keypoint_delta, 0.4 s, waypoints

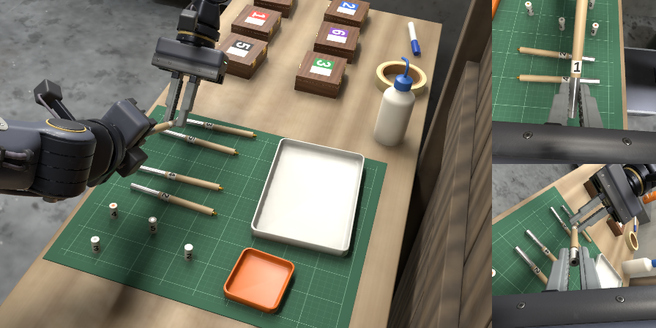R -111 566 688, 27 50 82, 61 -75 25, 11. L -74 627 805, -21 75 -63, -95 -1 31, 11. Camera 717, 4 66 75, 100 -6 0

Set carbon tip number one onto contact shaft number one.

R500500502500479512500521487 L500500499509498496489498502
